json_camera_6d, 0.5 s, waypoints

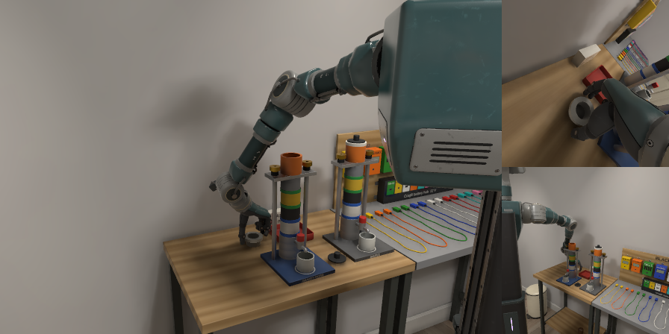R 9 221 1226, 1 96 29, 74 -20 64, 77, tips 15 0 125, 23 92 126, 6 92 126, -10 40 66, -21 39 60. Base. Camera 595, -1 -96 -29
{"arm": {"position": [0.009, 0.221, 1.226], "rotation": [-0.667, -0.209, 0.715, 0.745, -0.197, 0.638], "gripper": 0.077, "thumb": [0.015, 0.000, 0.125], "index": [0.023, 0.092, 0.126], "middle": [0.006, 0.092, 0.126], "ring": [-0.010, 0.040, 0.066], "little": [-0.021, 0.039, 0.060]}, "base": [0.000, 0.000, 0.000]}

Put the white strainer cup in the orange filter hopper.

{"arm": {"position": [0.009, 0.221, 1.226], "rotation": [-0.667, -0.209, 0.715, 0.745, -0.197, 0.638], "gripper": 0.061, "thumb": [0.015, 0.008, 0.125], "index": [0.023, 0.085, 0.126], "middle": [0.006, 0.082, 0.126], "ring": [-0.010, 0.040, 0.065], "little": [-0.021, 0.039, 0.060]}, "base": [0.000, 0.000, 0.000]}
